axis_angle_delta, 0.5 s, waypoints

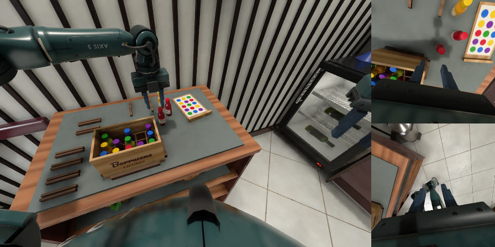R 335 -335 234, 0 0 -100, -43 -90 0, 40. L 515 155 154, 2 1 -100, 42 -91 0, 40. Base. Head 5 45. Camera 110 7 467, 70 6 -71, 9 -100 0

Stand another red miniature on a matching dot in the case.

right position: 0.0 0.0 0.0
left position: 3.8 -0.4 -1.7; rotation: -0.60 0.80 -0.01 1.6
base: 0.0 0.0 0.0
head: -0.1 0.0
